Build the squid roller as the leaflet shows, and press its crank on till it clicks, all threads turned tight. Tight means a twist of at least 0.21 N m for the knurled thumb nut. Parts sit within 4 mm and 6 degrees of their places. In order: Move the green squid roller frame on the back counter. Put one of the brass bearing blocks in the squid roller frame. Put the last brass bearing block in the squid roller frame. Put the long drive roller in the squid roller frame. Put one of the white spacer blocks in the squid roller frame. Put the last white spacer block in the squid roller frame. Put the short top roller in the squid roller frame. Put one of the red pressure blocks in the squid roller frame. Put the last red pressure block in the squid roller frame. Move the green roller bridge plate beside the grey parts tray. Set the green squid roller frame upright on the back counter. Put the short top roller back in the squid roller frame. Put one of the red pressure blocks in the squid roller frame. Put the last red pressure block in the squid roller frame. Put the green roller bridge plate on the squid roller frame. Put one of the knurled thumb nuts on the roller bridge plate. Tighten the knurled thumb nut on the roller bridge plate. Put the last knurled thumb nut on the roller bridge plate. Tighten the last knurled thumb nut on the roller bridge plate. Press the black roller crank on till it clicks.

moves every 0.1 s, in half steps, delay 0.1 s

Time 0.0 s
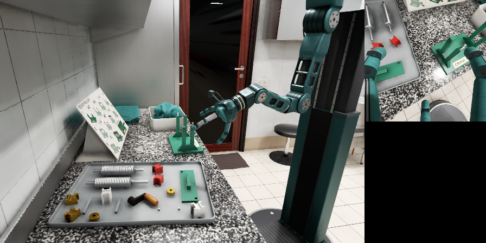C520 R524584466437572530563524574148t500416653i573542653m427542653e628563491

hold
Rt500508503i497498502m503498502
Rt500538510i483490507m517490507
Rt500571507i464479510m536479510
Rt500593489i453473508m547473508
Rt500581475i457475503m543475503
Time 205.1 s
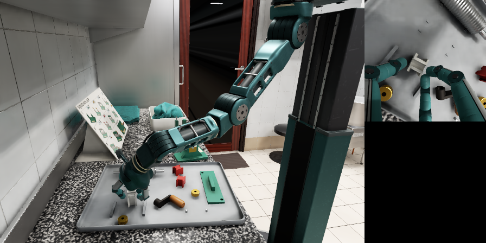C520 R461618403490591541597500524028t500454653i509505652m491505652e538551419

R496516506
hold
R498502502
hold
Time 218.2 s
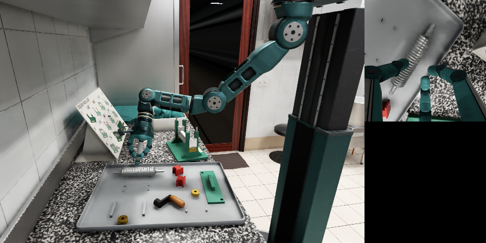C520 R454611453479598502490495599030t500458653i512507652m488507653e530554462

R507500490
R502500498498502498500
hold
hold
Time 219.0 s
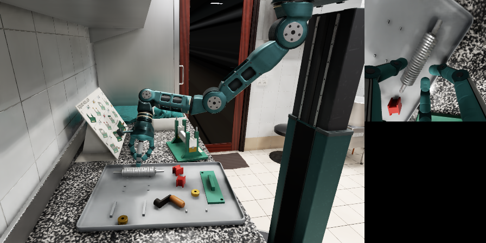C520 R456611451484599499495500600039t500453653i516509652m484509652e530554461

hold
hold
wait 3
R498518500
R496536500
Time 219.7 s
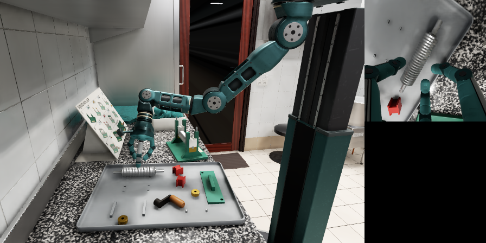C520 R456611451484599499495500600044t500452653i518511652m481511653e530554461

R494542500
R494540500
R496534498
R496528496
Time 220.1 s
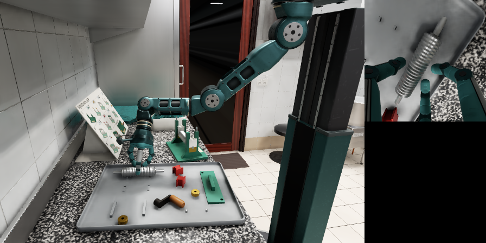C520 R455620451485599499495500600044t500452653i519511652m481511653e528552462

R496520496
R500516496
R500508496
hold
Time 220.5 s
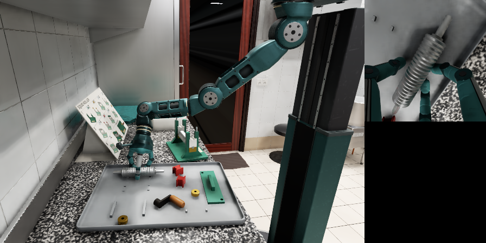C520 R454624450485599499495500600044t500452653i519511652m481511652e526550461

R500500500500498500500
R500500500
hold
Rt500511500
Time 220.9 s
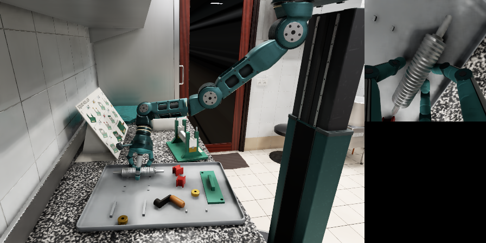C520 R454624450484599499495500600044t500452653i519511652m481511652e526549461

Rt500523500
Rt500522500
Rt500522499
Rt500525496
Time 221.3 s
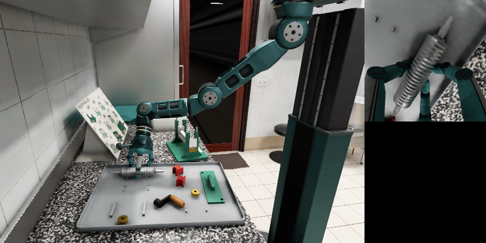C520 R454624449484599499495500600038t500464655i520511653m481511653e526549461

Rt500525494i497498500m501499500
Ri495497499m502499499
Ri492495498m504498499
Ri490494496m505497498
Ri488493495m506496498
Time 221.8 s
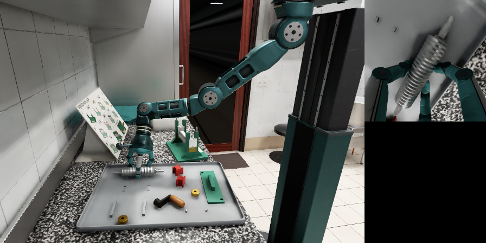C520 R454624449484599499495500600038t500466656i521512654m480512653e526549461

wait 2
R498488502
R496472502
R496458502
R498452500
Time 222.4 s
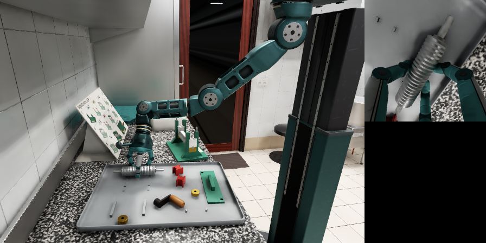C520 R454623450485599499495500600038t500466656i521512654m480512654e526550461

R504450500
R504456500
R502468500
R502482500
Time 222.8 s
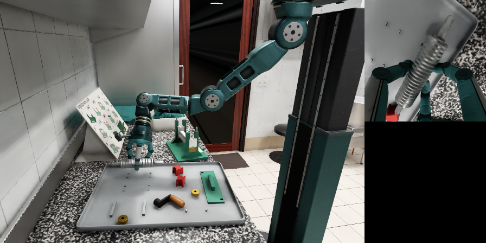C520 R454614450485599500495500600038t500466656i521512654m480512654e528552461

R500486500
hold
hold
hold
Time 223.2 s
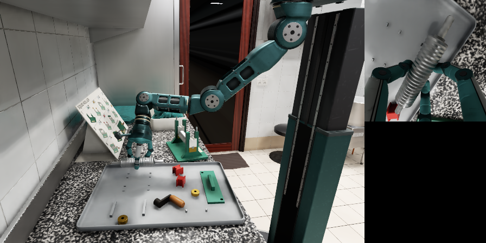C520 R454613450485599500495500600038t500466656i521512654m480512654e528552461

R502490500
R502482500e500490502
R502466500e500474502
R502450502e500462502
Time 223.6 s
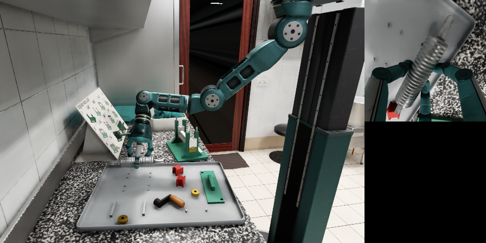C520 R454612450485599500495500600038t500466656i521512654m480512654e528551461

R502440502e500460502
R504442500e500462502
R504450500e500462500
R504454500498500500500e500460500
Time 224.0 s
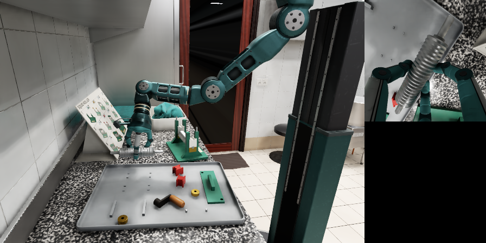C520 R454601450485599500495500600038t500466656i521512654m480512654e528543461

R502454500e500458500
R502462500e500458500
R502478500e498470500
hold
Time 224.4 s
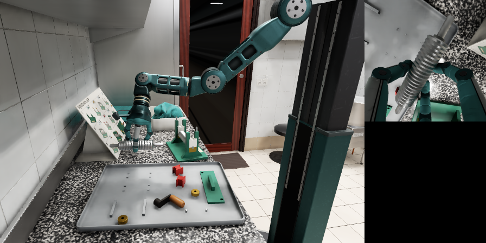C520 R454594450485599499495500600038t500466656i521512654m480512654e528534461

hold
hold
hold
R507486518500508500500
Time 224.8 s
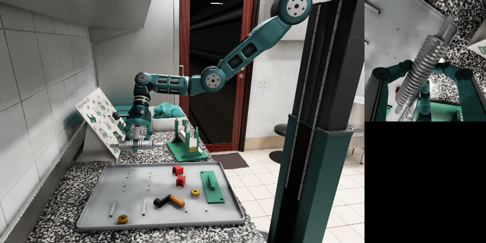C520 R454595450485599499495500600038t500466656i521512654m480512654e528533461

R512482535502514500500
R519480551502520500500
R523478557502526498500
R532474566504532498500
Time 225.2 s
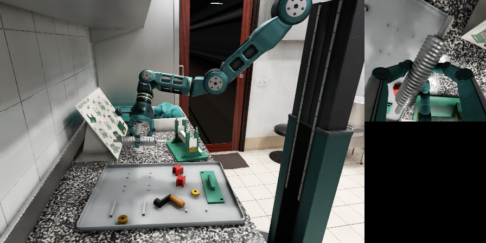C520 R456593458485599503507498600038t500466656i521512654m480512654e531536463

R538472570504534500500
R544472572504536500500
R546472568502536498500
R549476564502538500500
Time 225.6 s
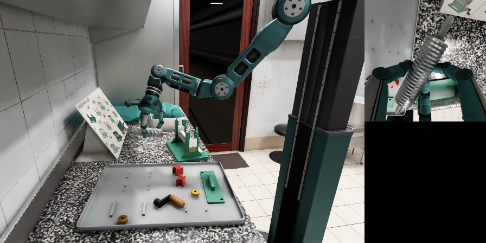C520 R465589473488599509532495595038t500466656i521512654m480512654e539542467

R551478561502538500500
R555480557502538500500
R555482553500536502500
R559486547500536502500
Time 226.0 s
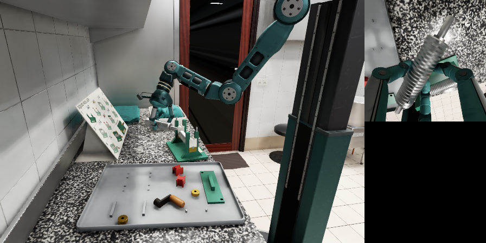C520 R476586486492599513557494582038t500466656i521512654m480512654e549547470

R560486543500538502500
R560488539500538502500
R560490535498536504500
R564492531498536504500
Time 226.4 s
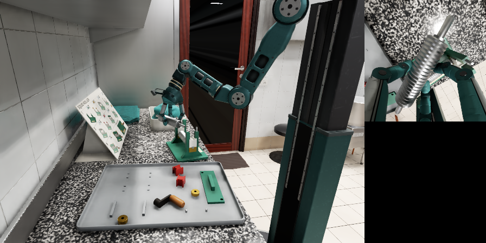C520 R489585496494599515578495562038t500466656i521512654m480512654e559552470

R563492527498536504500
R557492523498534504500
R551492517498528504500
R543492512500522504500
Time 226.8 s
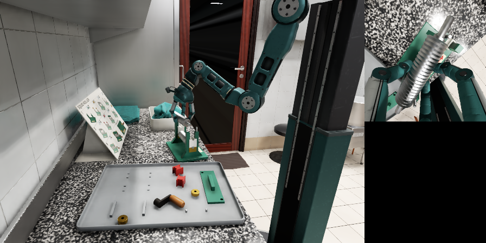C520 R501585501495599514591499540038t500466656i521512654m480512654e569556468

R532490508500518502500
R518490503500512502500
hold
hold
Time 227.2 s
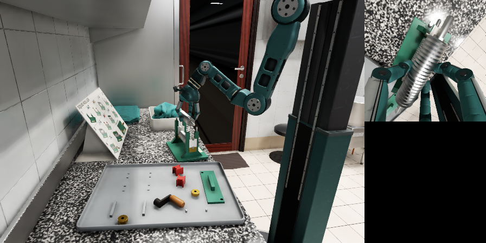C520 R507585503496599515596500530038t500466656i521512654m480512654e575557465

hold
R502510498498500500500
R502530496498502500500
R502542496
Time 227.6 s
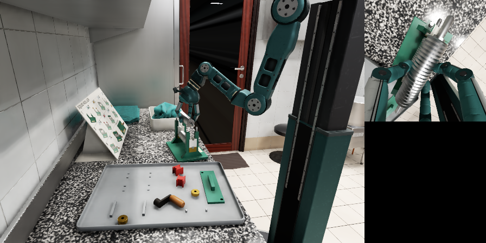C520 R507588503496599514596499529038t500466656i521512654m480512654e575557465

R502542498
R502540500
R502536500
R502526498
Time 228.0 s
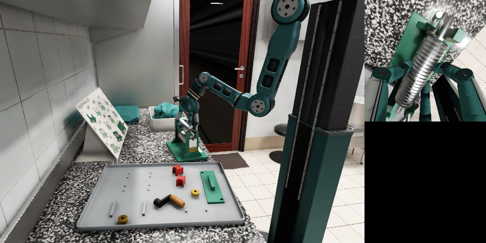C520 R507598503497599514596499529038t500466656i521512654m480512654e578558463

R502516498
hold
R502496498
hold
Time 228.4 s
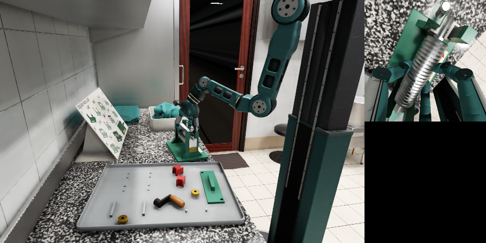C520 R507602503496599514596500529038t500466656i521512654m480512654e579558462

hold
Rt500483499i503502500m497502500
Rt500479497i505503500m495503500
Ri506503500m494503500
Rt500482497i505503500m495503500
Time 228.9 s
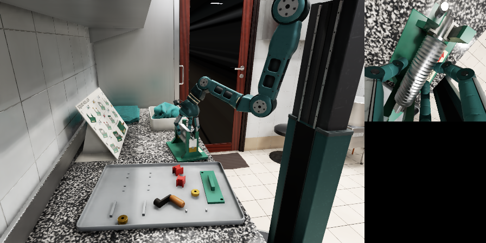C520 R507602503496599514596500529047t500455656i522513653m478513654e579558462

R500506500t500495500i501500500m499500500
Rt500505500i498499500m502499500
Rt500512500i497498499m502499499
Rt500511499m502499499
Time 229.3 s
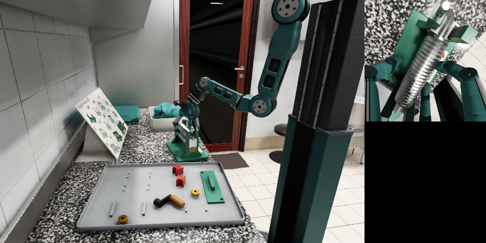C520 R507603503496599514596500529061t500443654i526515654m475515654e579558462

Rt500507499
hold
hold
hold
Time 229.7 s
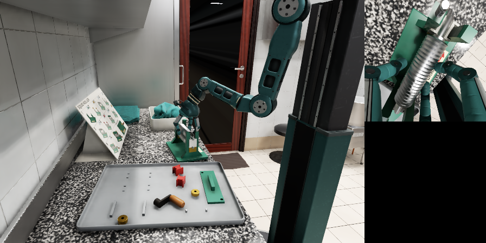C520 R507603503496599514596500529050t500454653i524514653m477514653e579558462

hold
R502486500
R506472498502498500500
R504464500504496500500
R502462500506494500500
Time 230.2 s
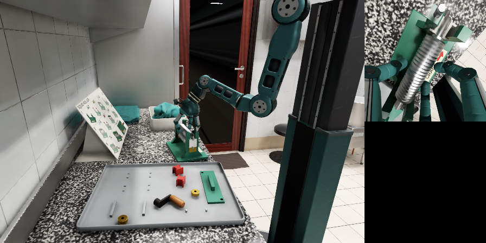C520 R507600503496599515596500529050t500455653i524514653m477514653e579558462

R500464504510488497500t500501500
R496470506514482497500
R491476513522474495500
R487480517528466495500
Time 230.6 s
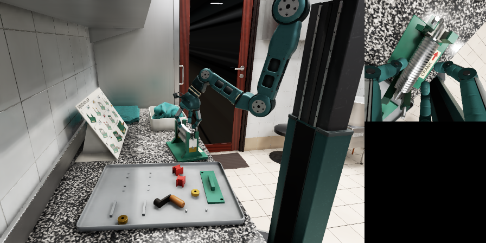C520 R507592504495598521593497537050t500455653i524514653m477514653e578558463

R481484517532458494500
R477484517536454494500
R473484515536452494500
R469484514536452494500
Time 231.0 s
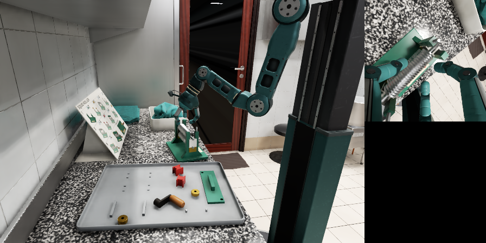C520 R503588508490590542577481561049t500455653i524514653m477514653e576558463

R464484508536450492500
R462482502536448492500
R460480498534448492500
R460480494534448492500
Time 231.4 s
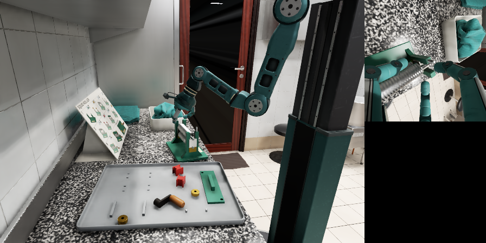C520 R496584510475578558549459577049t500455653i524514653m477513653e573557463

R459482488532446492500
R459484482532446492500
R459484476532446492500
R460484472530446490500
